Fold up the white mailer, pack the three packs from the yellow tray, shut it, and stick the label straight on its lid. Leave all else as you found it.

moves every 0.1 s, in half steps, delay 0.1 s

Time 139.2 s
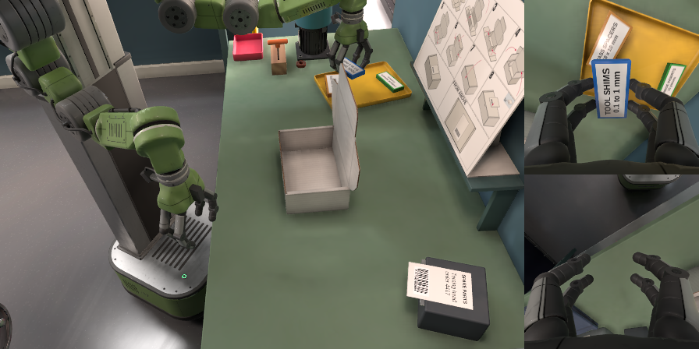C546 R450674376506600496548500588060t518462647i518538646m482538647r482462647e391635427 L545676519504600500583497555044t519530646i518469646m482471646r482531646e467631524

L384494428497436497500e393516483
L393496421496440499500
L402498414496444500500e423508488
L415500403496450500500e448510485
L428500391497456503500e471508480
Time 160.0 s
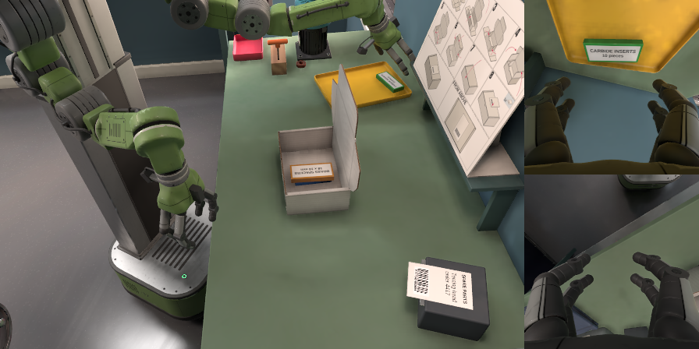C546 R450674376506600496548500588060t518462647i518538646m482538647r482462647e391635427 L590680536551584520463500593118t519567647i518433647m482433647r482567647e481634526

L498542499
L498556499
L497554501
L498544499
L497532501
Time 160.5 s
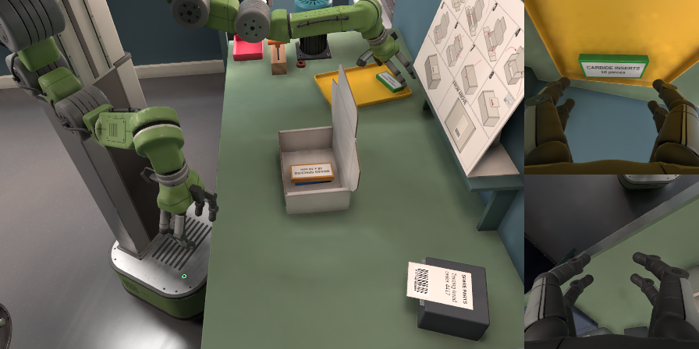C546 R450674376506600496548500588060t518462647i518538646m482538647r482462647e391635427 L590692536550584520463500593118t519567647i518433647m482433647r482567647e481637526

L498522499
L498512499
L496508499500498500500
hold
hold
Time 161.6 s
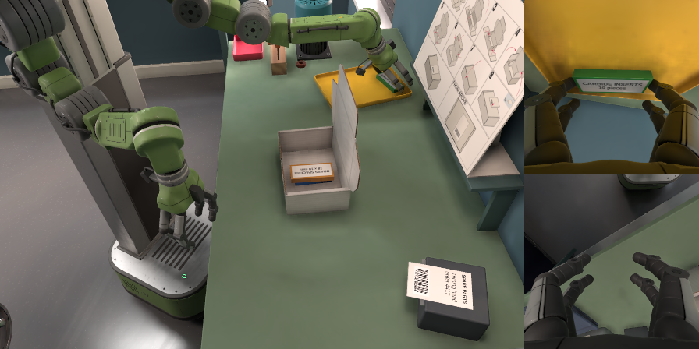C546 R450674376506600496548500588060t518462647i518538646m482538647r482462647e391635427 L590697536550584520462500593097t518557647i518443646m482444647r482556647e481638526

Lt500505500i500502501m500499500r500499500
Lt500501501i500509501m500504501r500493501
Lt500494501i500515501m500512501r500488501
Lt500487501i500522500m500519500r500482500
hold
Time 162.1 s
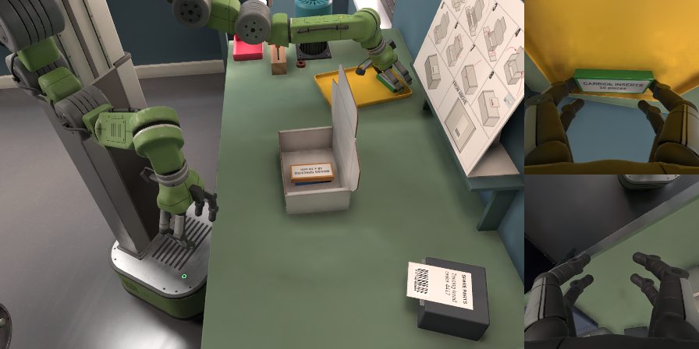C546 R450674376506600496548500588060t518462647i518538646m482538647r482462647e391635427 L590697536550584520462501593096t518558647i518446647m482454648r482546647e481638526

Lt500485500i500522499m500511498r500489498
Lt500488500i500518500m500502499r500498499
L499498502t500493500i500511500m500492500r500507500
L499494502t500497500i500507500m500486501r500513501
L497484501m500489500
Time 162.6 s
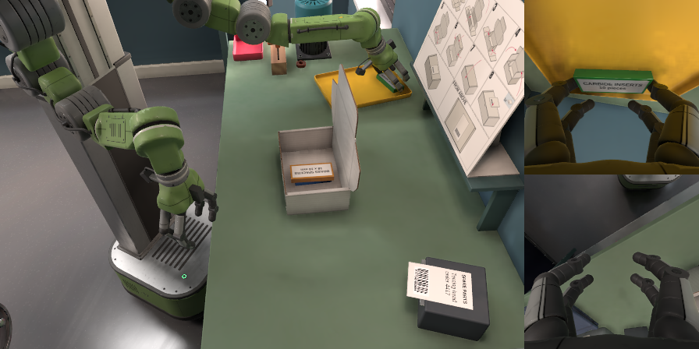C546 R450674376506600496548500588060t518462647i518538646m482538647r482462647e391635427 L590697536550584520462501593095t518557646i518446646m482461647r482538646e481637526

L497468501
L498450499
L498438499
L498442499
L498456499
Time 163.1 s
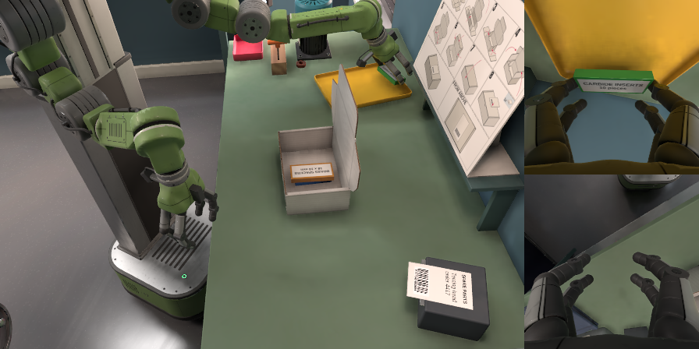C546 R450674376506600496548500588060t518462647i518538646m482538647r482462647e391635427 L590687536550584520462500593096t518558646i518446646m482453647r482546647e481635526

L498474499
hold
hold
L483486494
L467474485
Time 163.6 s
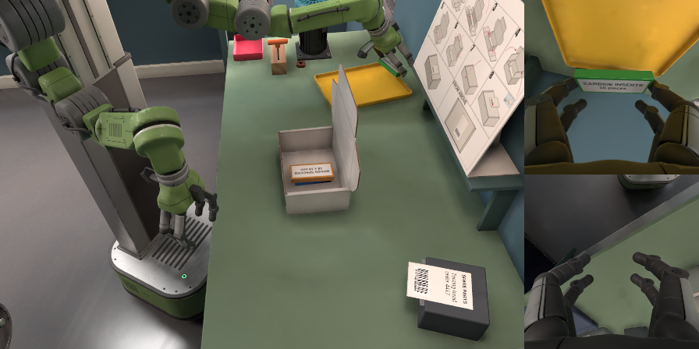C546 R450674376506600496548500588060t518462647i518538646m482538647r482462647e391635427 L589683536550584520462500593096t518558646i518446646m482453647r482546647e480635526

L442462472499502502500
L422456462500504506500
L404466455497508514500
L396480454495512519500
L391492454493514525500
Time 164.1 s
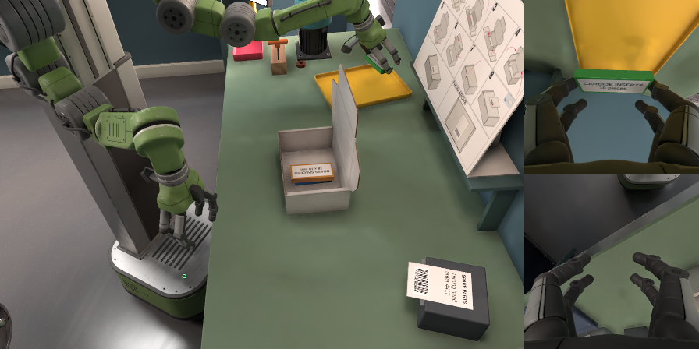C546 R450674376506600496548500588060t518462647i518538646m482538647r482462647e391635427 L571674527546587517466500594096t518558646i518446646m482453647r482546647e466638523

L391496454493514529500
L390498456493516529500
L389500454493516529500
L391500450493516525500
L395498445494516521500
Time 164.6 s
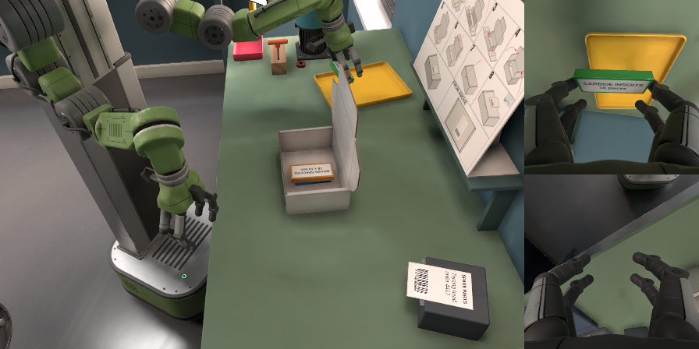C546 R450674376506600496548500588060t518462647i518538646m482538647r482462647e391635427 L542674514527596506480499598096t518558646i518446646m482453647r482546647e451637522

L401498439498516512500
L409500429499514502500
L424500420500512496500
L442500410499510491500
L466500397499506487500
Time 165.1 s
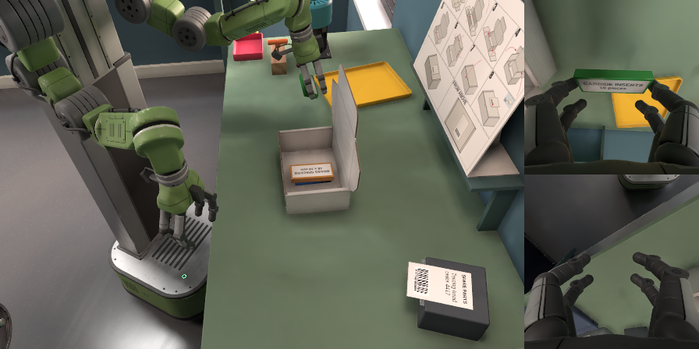C546 R450674376506600496548500588060t518462647i518538646m482538647r482462647e391635427 L519673496525597502492500600096t518558646i518446646m482453647r482546647e436638522

L486502385499504485500
L497500379500502483500
L500500380501500481500
L500500380499500480500
L500500380499502480500
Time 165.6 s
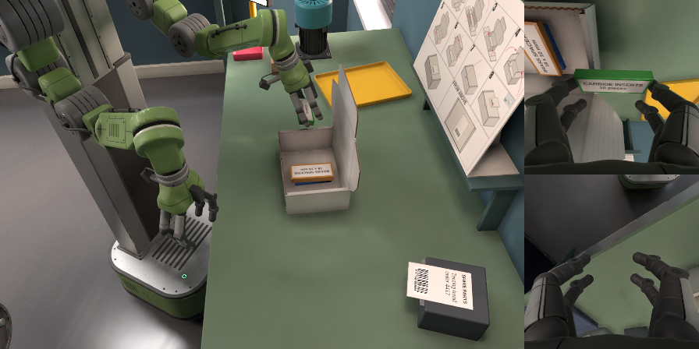C546 R450674376506600496548500588060t518462647i518538646m482538647r482462647e391635427 L518674465539592503494499600096t518558646i518446646m482453647r482546647e439639512

L499502384498502482500
L499506390498500482500
L500520410499500485500
L501536434500502489500
L501552464498502493500
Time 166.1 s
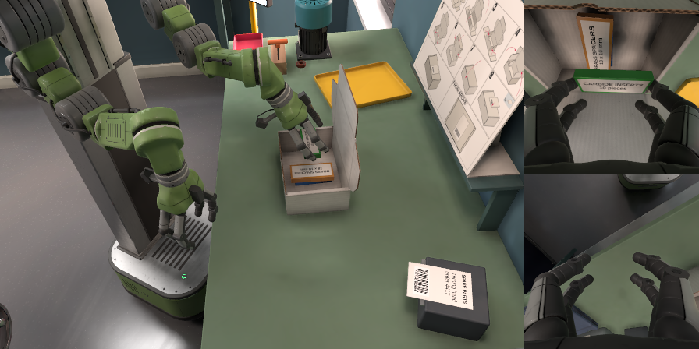C546 R450674376506600496548500588060t518462647i518538646m482538647r482462647e391635427 L518677437553585504494499600096t518558646i518446646m482453647r482546647e443639497

L501560485
L500552500
L499538504
L499524504
L499512502
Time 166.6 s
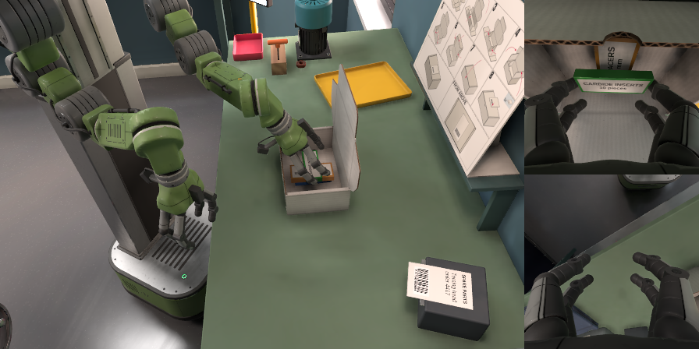C546 R450674376506600497548500588060t518462647i518538646m482538647r482462647e391635427 L518689434554584503495500600096t518558646i518446646m482453647r482546647e443642497

L499504502
hold
hold
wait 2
L500500504
hold
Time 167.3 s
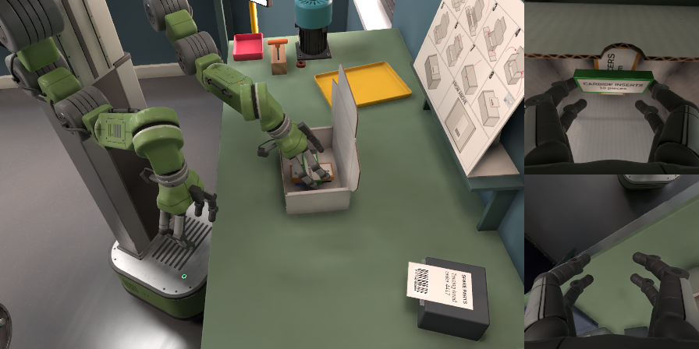C546 R450674376506600497548500588060t518462647i518538646m482538647r482462647e391635427 L518690434554584503495500600096t518558646i518446646m482453647r482546647e443643497

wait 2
Lt500498500i500504500
Lt500501500i500501500
Li500499500m500499500r500501500
Lt500502500i500499500m500498500r500502500
Lt500502500i500498500m500497500r500503500
Lt500503500i500497500m500496500r500504500
Lt500505500i500492500m500489500r500511500
Lt500505500i500490501m500486500r500514500
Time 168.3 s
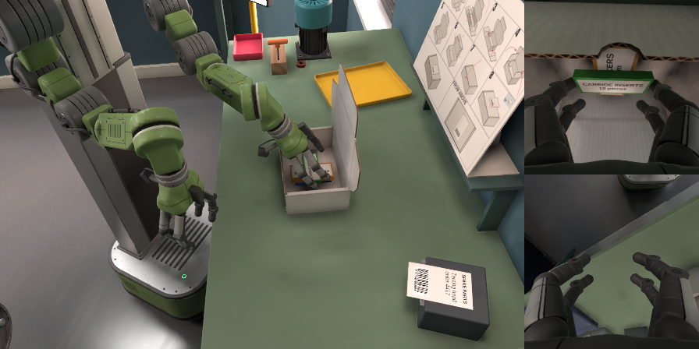C546 R450674376506600497548500588060t518462647i518538646m482538647r482462647e391635427 L519691434554584503495500600104t518562646i518442646m482449647r482550647e443643497

Lt500502501i500494501
Li500500501
Lt500498500i500502500
Li500502500
hold
L499494502
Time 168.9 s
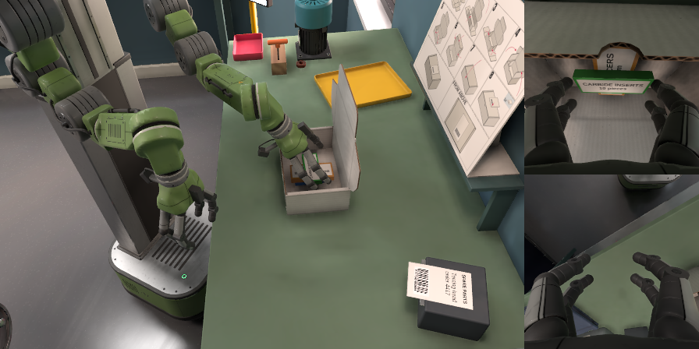C546 R450674376506600497548500588060t518462647i518538646m482538647r482462647e391635427 L519691434554584503495500600111t518564646i518436647m482437647r482563647e443643497

L499482504
L499466504
L491450507500500506500
L477438515499500515500
L457434529498500527500
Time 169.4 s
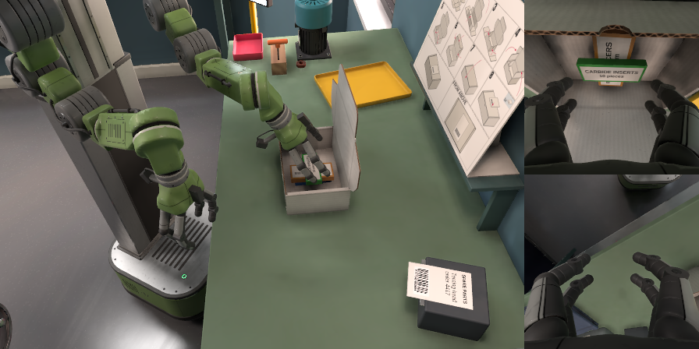C546 R450674376506600497548500588060t518462647i518538646m482538647r482462647e391635427 L516681435550586502495500600111t518564646i518436647m482437647r482563647e443639498

L437440542499498542500
L436454544498498544500
L449468534499500536500
L468482522500500523500
L486490510
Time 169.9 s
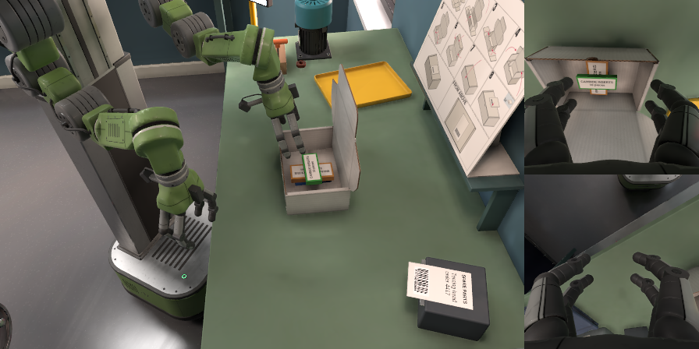C546 R450674376506600497548500588060t518462647i518538646m482538647r482462647e391635427 L502670444523597500495501600111t518564646i518436647m482436647r482563647e443631502

L496498505
L499500502501500503500
hold
hold
B500497503
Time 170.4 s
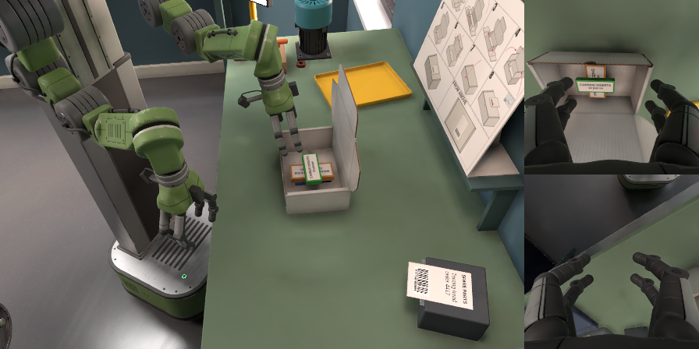C546 R450674376506600497548500588060t518462647i518538646m482538647r482462647e391635427 L502670444521598501495500600111t518564646i518436647m482436647r482563647e443630502

B499490510
B499480522
L494498498 B499470534
B499460544
B499452552
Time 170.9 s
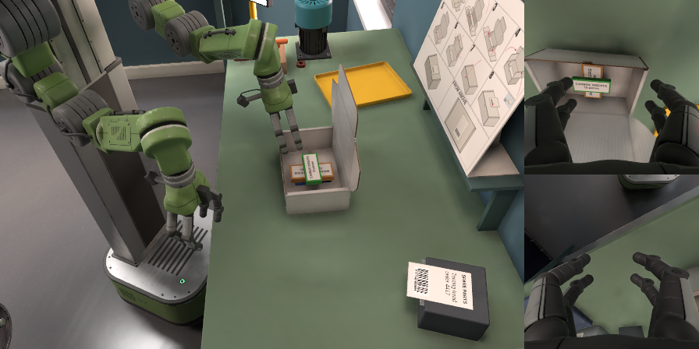C546 R455674373506600497540501592060t518462647i518538646m482538647r482462647e391635418 L500670446520598503485500599111t518564646i518436647m482436647r482563647e436630497

B500446560
B500442565
B500440567
B500440568
B500441567
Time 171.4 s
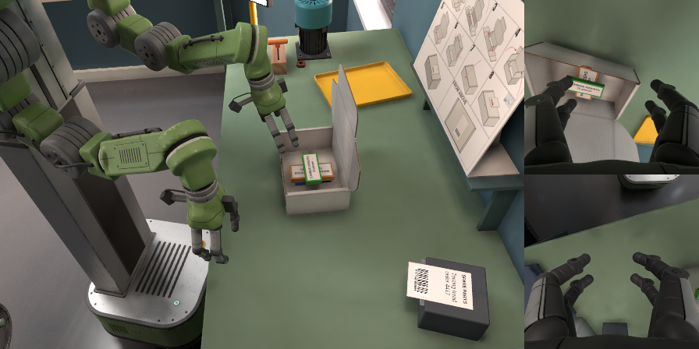C546 R468674365507600499517500599060t518462647i518538646m482538647r482462647e396635395 L495670447519598508463500593111t518564646i518436647m482436647r482563647e421630482

B500445562
B500450556
B500457548
B499465539
B499475528
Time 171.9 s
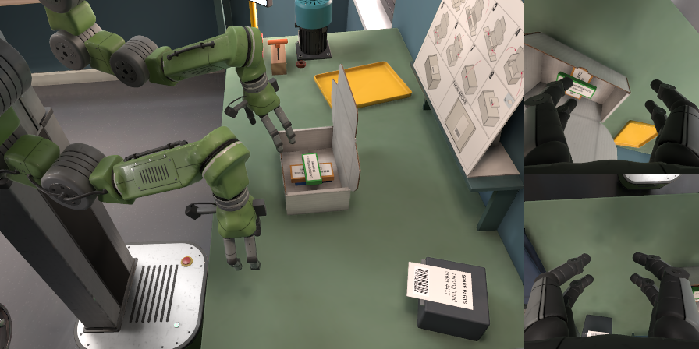C546 R480674362507600500497500600060t518462647i518538646m482538647r482462647e403635377 L491670447517598511445500584111t518564646i518436647m482436647r482563647e411630468

B499486516
hold
hold
hold
hold
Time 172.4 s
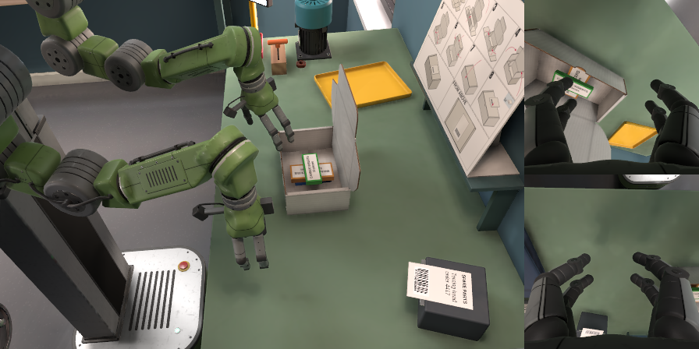C546 R481674363507600500495500600060t518462647i518538646m482538647r482462647e405635375 L490670448517598511443500582111t518564646i518436647m482436647r482563647e409630466

hold
R510492508501490498500t500502500i500498500m500498500r500502500 L505492504502514501500t500498500i500501500m500501500
R524480522499480497500t500507500i500493500m500493500r500507500 L514484514502530501500t500493500i500507500m500507500r500494500
R540468541500466496500t500512500i500488500m500488500r500512500 L526472527502550501500t500488500i500511500m500512500r500489500
R556458555500454496500t500501500i500498500m500498500r500502500 L537464538504566501500t500490500i500511500m500512500r500489500
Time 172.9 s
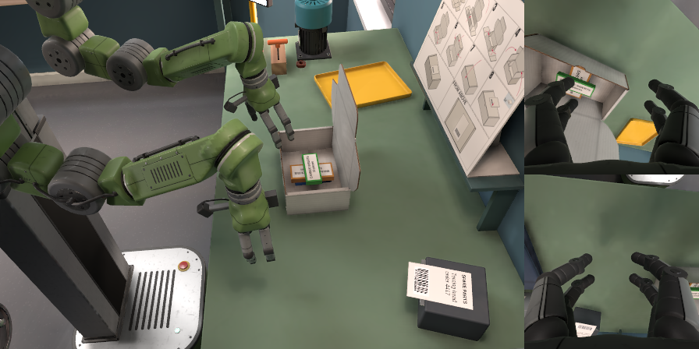C546 R486670366508600501481500598047t518469647i518532647m482532647r482468647e409633375 L493667450518598509461499592098t518556646i518443647m482443647r482557647e411630467

R562452562500448494500t500509498i500487497m500486497r500514497 L542458542504576501500t500493500i500511500m500512500r500489500
R564450563500446494500t500503500i500498500m500497500r500503500 L544458542504580501500t500496500i500511500m500512500r500489500
R565450561498444493500t500504500i500496500m500497500r500503500 L543458540504580500500t500496500i500511500m500512500r500489500
R563450558498446493500t500508498i500489498m500489497r500511497 L541458539506580500500t500494500i500512500m500512500r500489500
R563450560501446492500t500501500i500499500m500500501r500500501 L543458540506580500500t500492500i500512500m500512500r500489500
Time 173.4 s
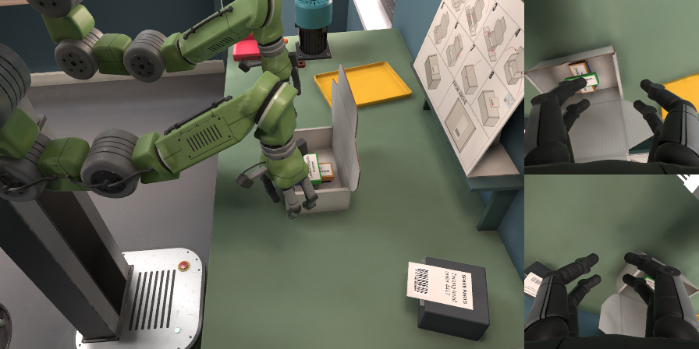C546 R504658383511599505436503577031t518477646i518523645m482523646r482477646e426625379 L505657460520598499531495595071t518547646i518459647m482461647r482541647e422626471

R563450560501446492500i500502501m500502501r500498501 L543458540506580502500t500491500i500512500m500512500r500488500
R565452559501446492500 L543458540504578501500t500491500i500512500m500510500r500488500
R565456555501446492500m500503500 L546460537504578500500t500488500i500505500m500505500r500494500
R562468540502444490500 L550468525504574495500t500488500i500505500m500503500r500495500
R560478527504444491500r500499500 L554476514501568492500t500498500i500506499m500506499r500493499
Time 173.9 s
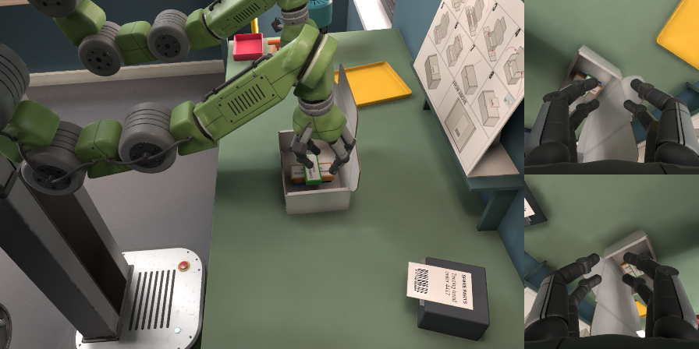C546 R522647397513598512407508536033t518476646i518525646m482525646r482476647e443616383 L518647469515598490586492551041t518530647i518473647m482474647r482527647e437617476

R560486516504446489500 L559486503497564490500t500490497i500520494m500520494r500480494
R557492509504448489500 L559490497497558490500t500496500i500501500m500501500r500500499
R543496506505458491500 L547494494497544490500t500491499i500507498m500507498r500493498
R529498502505472493500 L532496495499530491500t500501502i500490503m500490503r500510503
R513498501502486494500e512496496 L514498497498516495500t500502501r500507502e518504503
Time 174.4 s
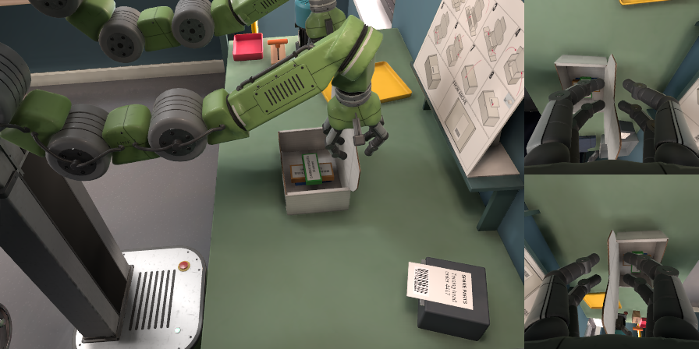C546 R535645401512597521401513496033t518476646i518525646m482525646r482475647e455611383 L532645469515597481599487507023t518522646i518482645m482483645r482518645e450611479

Re503494499
Li500497500
hold
hold
hold
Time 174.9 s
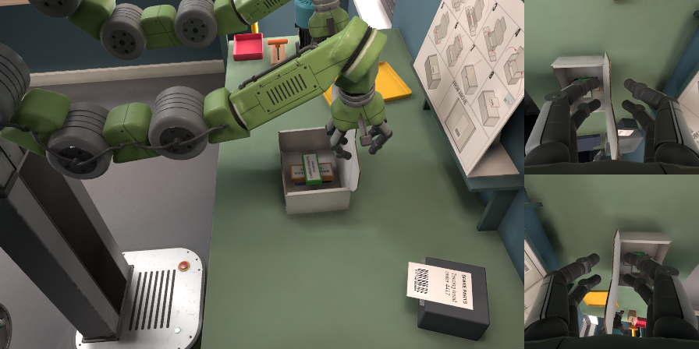C546 R536645401513597522401515495033t518476646i518525646m482525646r482475647e455610383 L532645469515597480599486505034t518525647i518475647m482475647r482525647e450612479

R498508499t500504500i500495500m500496500r500505500 L497508501t500495500i500505500m500506500r500495500
R496520500 L496520500
R496536500t500504500i500495500m500496500r500505500 L496536500500502500500t500495500i500505500m500506500r500495500
R496546500t500504500i500495500m500496500r500505500 L495544502t500495500i500505500m500506500r500495500
R496546500499502502500t500504500i500495500m500496500r500505500 L497546503502502501500t500495500i500505500m500506500r500495500
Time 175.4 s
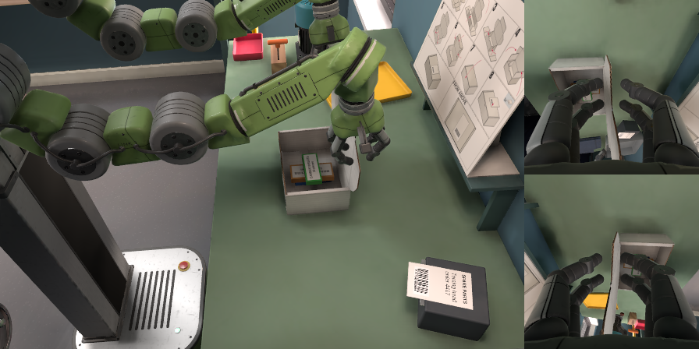C546 R536652401513597522401515495023t518481646i518519646m482521646r482481647e454615383 L532652469515597480599486504022t518518647i518481647m482482647r482519647e449616480

R496536500t500504500i500495500m500496500r500505500 L497536503t500495500i500505500m500506500r500495500
R496520500t500504500i500495500m500496500r500505500 L497520501t500495500i500505500m500506500r500495500
R496508499t500504500i500495500m500496500r500505500 L496508500t500495500i500505500m500506500r500495500
R496500499t500504500i500495500m500496500r500505500 Lt500495500i500505500m500506500r500495500
Rt500504500i500495500m500496500r500505500 Lt500495500i500505500m500506500r500495500
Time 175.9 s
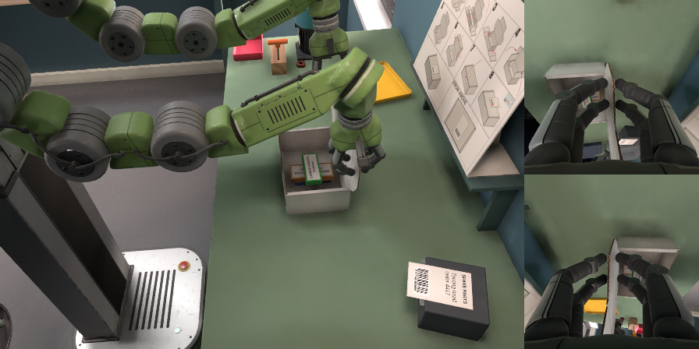C546 R536658401513597521401514495009t518487646i518512647m482515646r482488647e453618383 L532657470514597480599486504006t518510647i518488647m482491647r482512647e449619480

Rt500504500i500495500m500496500r500505500 Lt500495500i500505500r500494500
Rt500504500i500495500m500496500r500506500 Lt500495500i500505500m500502499r500494500
Rt500504500i500495500m500495500r500500499 Lt500498499i500502499m500504498r500497499
Rt500502500i500500499m500495500 Lt500493496i500511494m500514493r500489494
Rt500499500i500500499m500495500r500499499 L498500499t500487493i500520489m500523488r500481489
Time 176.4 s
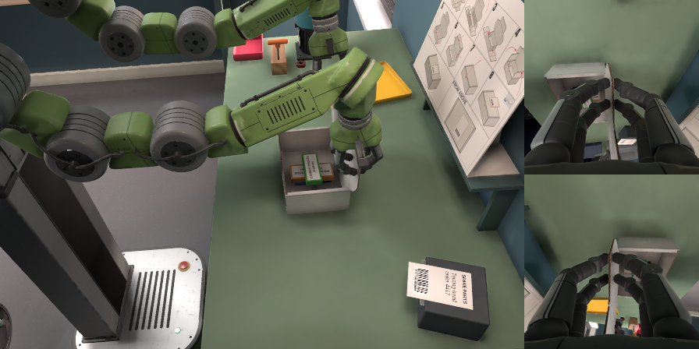C546 R536657401513597521401514496001t518492647i518508647m482508647r482490647e453618383 L532657470514597480599486504000t518507647i518491647m482493647r482508647e449619480

Rt500501500i500497499m500499500r500502500 Lt500483491i500524486m500527484r500476486
Rt500508497i500487495m500492496r500511496 Lt500484491i500523487m500526485
Rt500515493i500479490m500484491r500520490 Li500523488
R495498502t500518490i500475486m500478487r500525486 Lm500525486
Rm500479488r500524487 L496494500
Rt500516491
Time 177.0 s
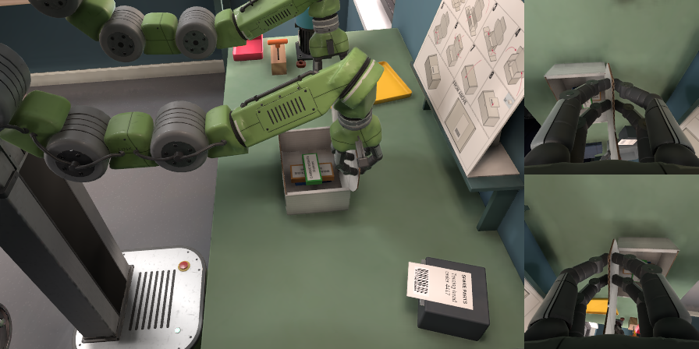C546 R536658401512597521401514496000t518493646i518506646m482506645r482492646e453618383 L532658470514597480599486504000t518506646i518493646m482494647r482507646e449619480

Rr500523488
hold
hold
R493498502503508499500 L494498498498490499500
R489498502504518500500 L490498498496480499500
R484498503505532498500 L482496495494466498500
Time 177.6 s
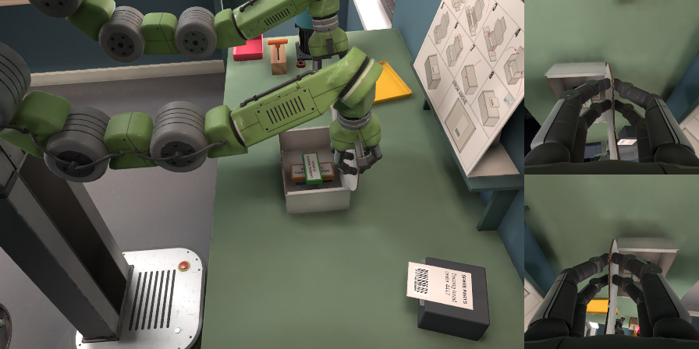C546 R535658401513597522401514500000t518493646i518506646m482506645r482492646e451619383 L532658470515597480599486508000t518506646i518493646m482494647r482507646e448620479

R480498503508544497500 L479496494493454495500
R476498506510552497500 L475498493491446496500
R474498507510556497500 L476498491489442496500
R476500508510558497500 L477498487489440496500
R475502510512560496500e461536507 L475500486489440494500i500521489m500526485
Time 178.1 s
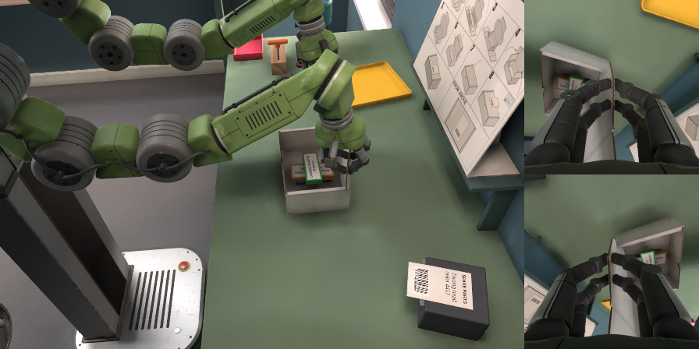C546 R530658402525595519410515541000t518492646i518505646m482506646r482493646e442627384 L527657469527595484585485551000t518506646i518494645m482494647r482507646e438628478

R472502513515562493500e455540506 L473502486486440491500
R469504514516562491500e450540509 L472504483485440490500
R469504514517560489500e450538509 L470502482485440488500e475516493
R468506516517560489500 L468506482483440487500
R470510517517560489500 L469508480484440485500
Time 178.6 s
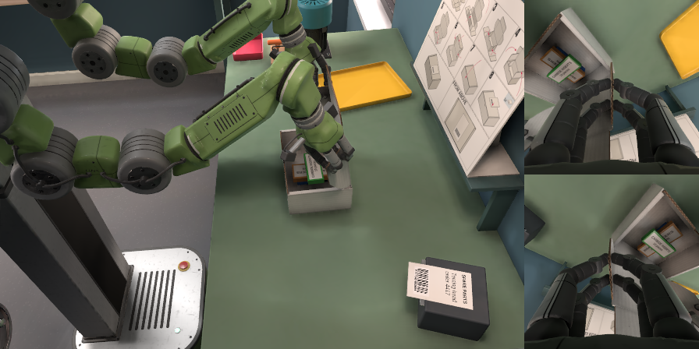C546 R524659404540591513446512583000t518492646i518505646m482507646r482494646e429637386 L521658465540591492545488589000t518506646i518493646m482494647r482507646e425637474

R470512517518558487500 L473510481484442485500
R473512513519554488500 L477510481482448485500
R476512512519548488500 L479512483482452485500
R479514511516542487500 L478512485485458484500
R479514511515536484500 L479514488487464482500
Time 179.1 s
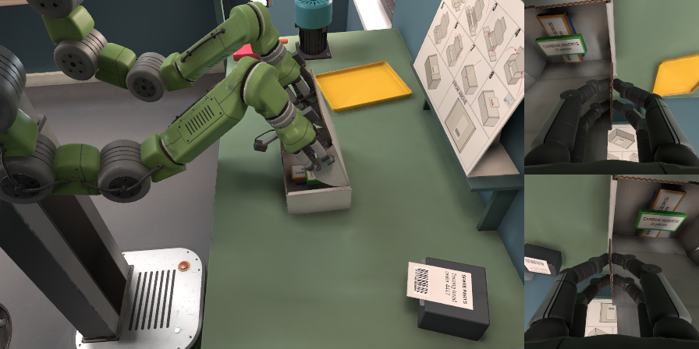C546 R518661408554584504493500600000t518492646i518505646m482507646r482494646e416644388 L515661461554584502496500600000t518506646i518493646m482494647r482507646e412645471

R478516507512522481500 L479516492492478482500
R478518502506510479500 L478518496495488479500
R477518500502504477500 L477518498498496476500
R477518498503502475500 L477520498501500475500
R479522499502500473500 L478522500502500473500
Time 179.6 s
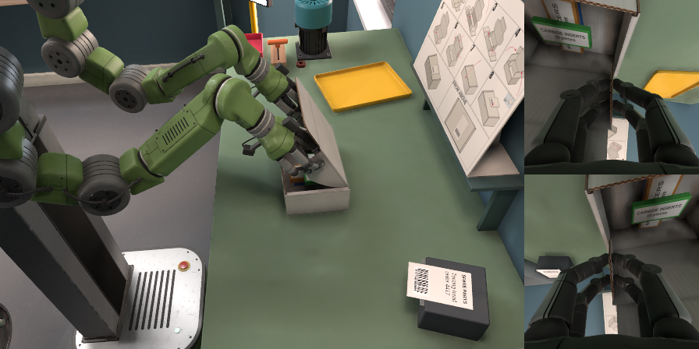C546 R513666409568573501506493600000t518493646i518505646m482507646r482494646e402652385 L510665459568573507483507598000t518506646i518493646m482494647r482507646e398653472

R479524499501498470500 L478526500502500471500
R479526499501498468500 L478528500503502469500
R482528497499498468500 L480530501504502467500
R484528498497498469500 L482530502505504470500
R485528499496496471500 L486530503507504471500
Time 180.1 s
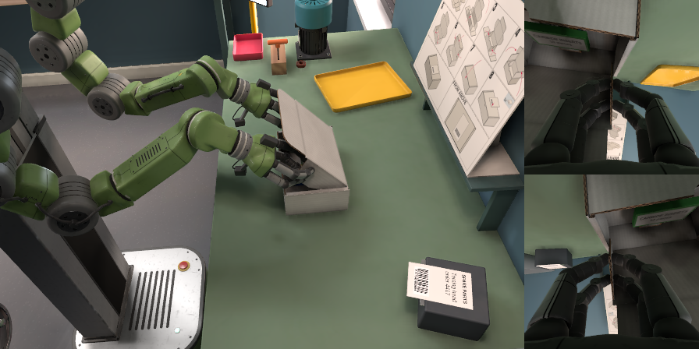C546 R508672409585552502503492600000t518493646i518505646m482507646r482494646e385659379 L506672459585552507486508599000t518506646i518493646m482494647r482507646e380660477

R486526497497496473500 L488528504506504472500
R488524498497496473500 L489526502507504475500
R490520498498496478500 L490522503506502479500
R492514499497498484500 L493516502504502484500
L496508500
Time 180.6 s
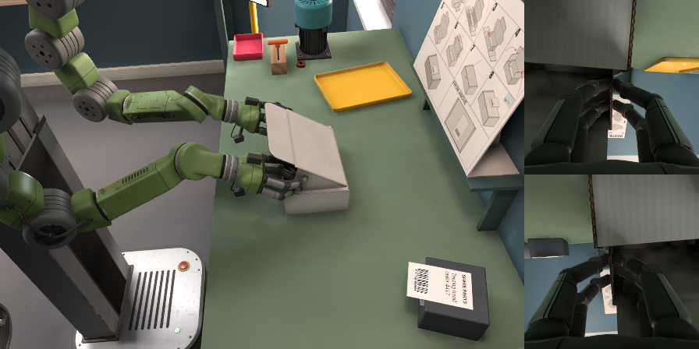C546 R506678408594533504497495600000t518493646i518506646m482507646r482494646e376662375 L503678460594533507491505600000t518506646i518493646m482494647r482507646e371663480

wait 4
R500498500
hold
hold
Lr500478488
hold
Rt501512494i500482491m500482491r500516492 Lt500488494i500517491m500520489r500483491
R500496500t500504498i500494497m500494497r500506497 Lt500496498i500506497m500507497r500494497
R500494500499500502500t500499500i500501500m500501500r500499500 L498498499499500502500t500501500i500499500m500499500r500501500
R500490500500500506500t500499500i500501500m500501500r500499500 L500492500500500506500t500501500i500499500m500499500r500501500
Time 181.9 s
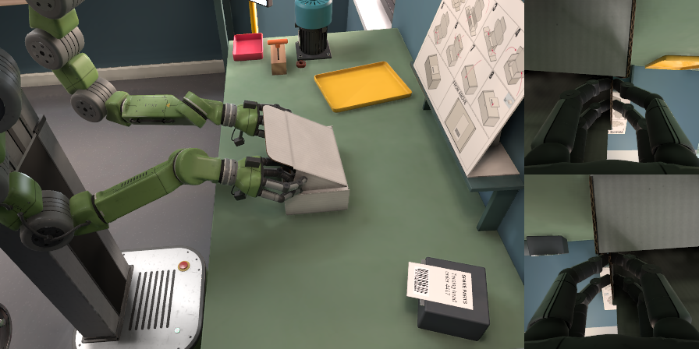C546 R506678408595531504498496600000t518491646i518506646m482508646r482493646e376662375 L503678460595531506492504600000t518507646i518492646m482493647r482508646e371663480

R500486500500500511500t500499500i500502500m500501500r500499500 L502488501500500511500t500501500i500498500m500499500r500501500
R500480500501498515500t500499500i500502500m500502500r500498500 L500482500498502516500t500502500i500498500m500498500r500502500
R499480497501494520500t500495500i500507500m500505500r500494500 L497480501497506518500t500505499i500494500m500493499r500505499
R493480495503486520500t500488499i500513500m500511500r500488500 L494478504495514519500t500512499i500489500m500488499r500511500e513494494
R489480494507480522500t500484499i500517500m500515500r500484500 L490478505492520521500t500518499i500484500m500484499r500515500e511496493
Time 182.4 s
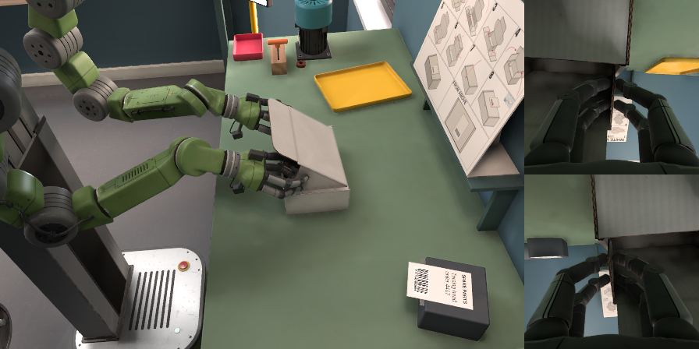C546 R506675408590543507495495600009t518486647i518511646m482512646r482488646e379660377 L503675460590543503494505600009t518513646i518488646m482488647r482512646e374661478

R488476493509476523500t500483500i500519500m500518500r500482500 L488476504490524522500t500518500i500482500m500482500r500518500
R486476492509472523500t500483500i500519500m500519500r500481500 L487474506488526521500t500516500i500481500m500482500r500519500
R485476490511472521500t500483500i500519500m500519500r500481500 L484474509484528520500t500515500i500481500m500482500r500519500
R485474488516472519500t500483500i500519500m500519500r500481500e529496507 L482472513483528517500t500516501i500481500m500482500r500519500
R485472484519472518500t500483500i500519500m500519500r500481500 L484472515481528516500t500517501i500481500m500481500r500518500
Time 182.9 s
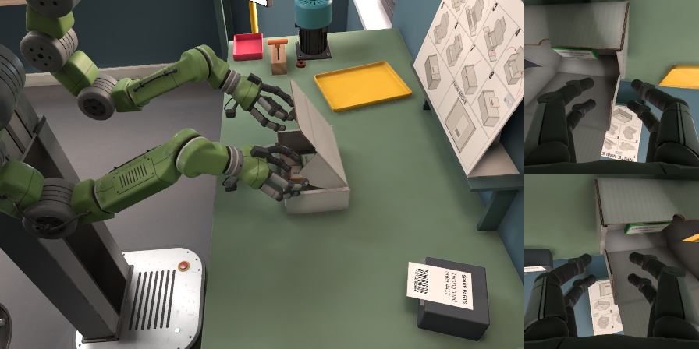C546 R503669406576558530475484595064t518459646i518539647m482539647r482461647e383656378 L500669461579558478515516597063t518540646i518461646m482462647r482539646e378658477

R488472476517472517500t500483500i500518500m500518500r500481500 L487472523482528514500t500517500i500482500m500481500r500518500
R502476456506468513500t500484501i500518500m500518500r500482500 L496474544493532512500t500515500i500482500m500482500r500518500
R517478438493464508500t500485501i500518500m500518500r500482500 L510480564507536509500t500516500i500482500m500482500r500518500
R534474427476458502500t501489500i500514499m500514499r500486499 L534488575522542504500t500514500i500485500m500485500r500515500
R543466431463456497500t501492499 L554494576534546500500i500492500
